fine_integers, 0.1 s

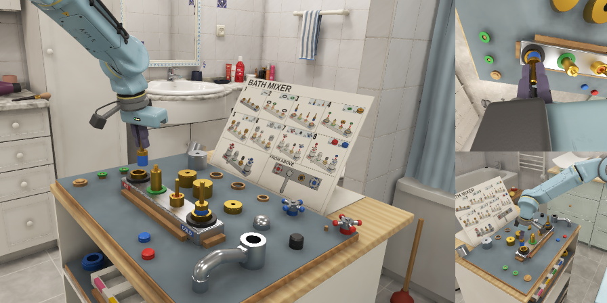R 576 186 940, 20 7 -98, 34 -94 0, 7. Base. Camera 188 -541 1179, 64 70 -30, 75 -66 4
57638,18575,93970,-30436,-5253,-3228,737,0,0,0

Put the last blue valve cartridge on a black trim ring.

56683,18803,93772,-30414,-5427,-3126,30,-22,0,0
